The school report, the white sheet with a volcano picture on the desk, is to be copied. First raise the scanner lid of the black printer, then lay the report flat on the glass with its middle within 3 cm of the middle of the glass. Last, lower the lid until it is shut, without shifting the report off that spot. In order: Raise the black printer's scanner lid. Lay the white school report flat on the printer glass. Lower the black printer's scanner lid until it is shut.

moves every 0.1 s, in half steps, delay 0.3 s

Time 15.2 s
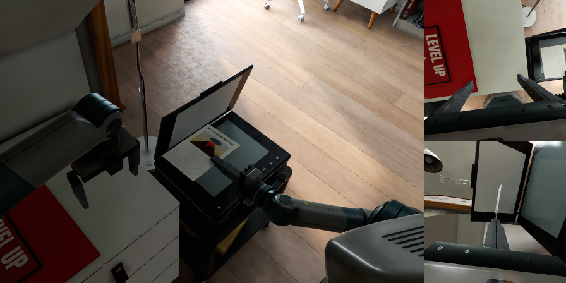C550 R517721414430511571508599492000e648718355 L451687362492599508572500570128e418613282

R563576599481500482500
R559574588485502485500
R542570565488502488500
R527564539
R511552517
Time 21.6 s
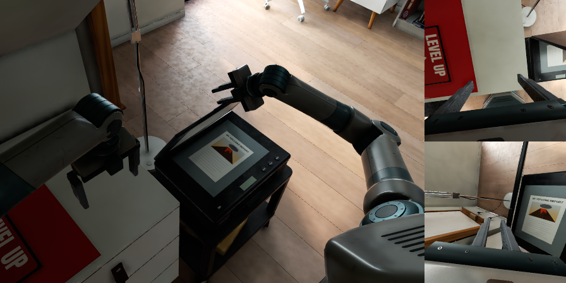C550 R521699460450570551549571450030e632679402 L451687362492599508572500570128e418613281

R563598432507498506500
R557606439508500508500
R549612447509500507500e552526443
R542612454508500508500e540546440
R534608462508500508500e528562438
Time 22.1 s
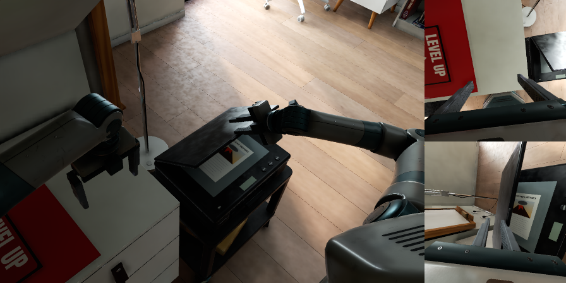C550 R536718445448567553547574452030e654673391 L451687362492599508572500570128e418613281

R526600469508500508500e517570438
R519584479507500506500e509568444
R513570486506500504500e501560452
R507552491
R504540494503500501500
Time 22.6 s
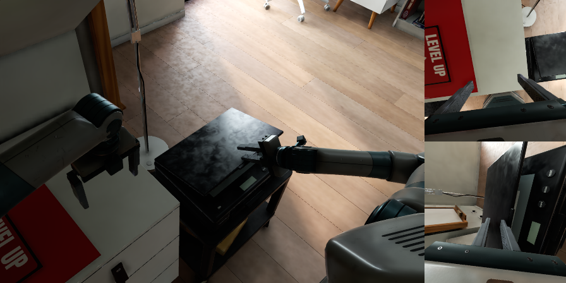C550 R544741436444561556542579457030e663683378 L451687362492599508572500570128e418613281

R502526495
R503520497501500502500
R501514497
R501510497
R501508497
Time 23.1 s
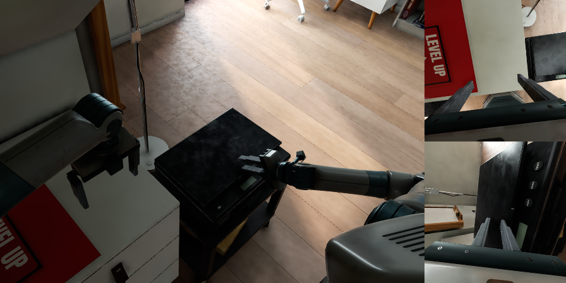C550 R546753434443558558541582459030e663692370 L451687362492599508572500570128e418613282

R501508497
hold
R499500498
R499488498
R501472497
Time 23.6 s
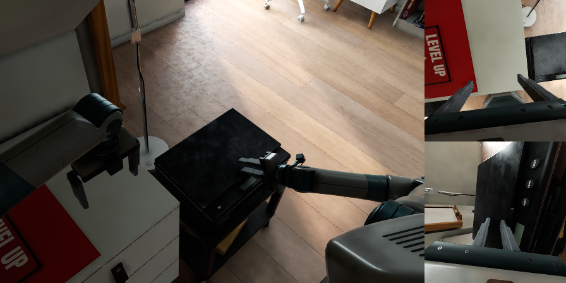C550 R546755434442557558540582459030e663694369 L451687362492599508572500570128e418613282

R505448491499500498500e512460523
R515426483498500496500e521442524
R525412472495500493500e532424524
R534410462490500491500e535416520
R538414460489500489500e534420514
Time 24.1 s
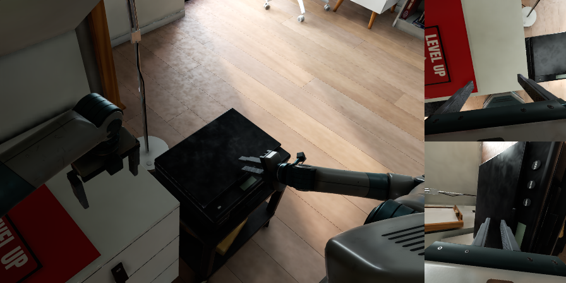C550 R547752434442558558540582459030e664692370 L451687362492599507572500570128e418613282

R534424462490500491500
R526440469492500492500
R519458477
R509476485498500496500
R506488493499500498500
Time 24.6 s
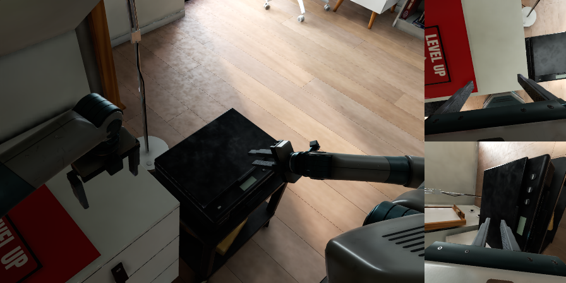C550 R553734428446564555545577454030e671675373 L451687362492599508572500570128e418613282

hold
hold
hold
hold
hold
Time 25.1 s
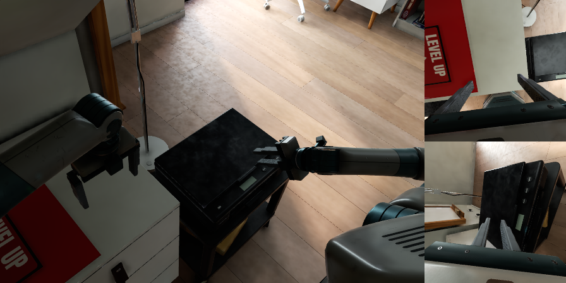C550 R555729425447567553547575453030e673669374 L451687362492599507572500570128e418613282

hold
hold
hold
hold
hold
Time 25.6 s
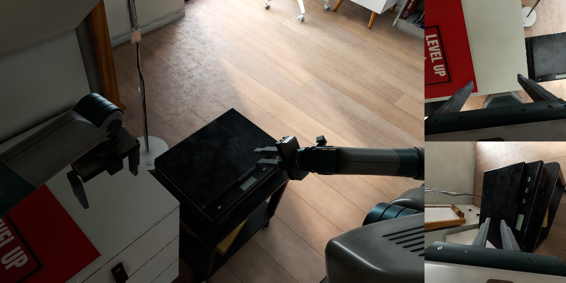C550 R556729425448567553547575452030e673669374 L451687362492599507572500570128e418613282

hold
hold
hold
hold
hold
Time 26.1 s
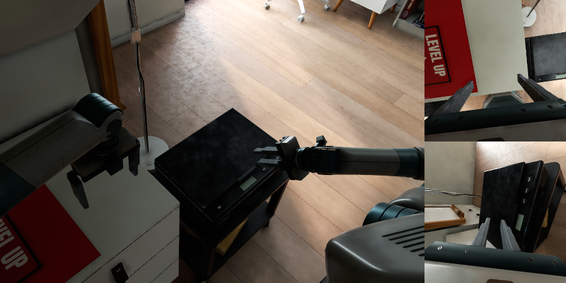C550 R556729425448567553547575452030e673669374 L451687362492599508572500570128e418613282

done
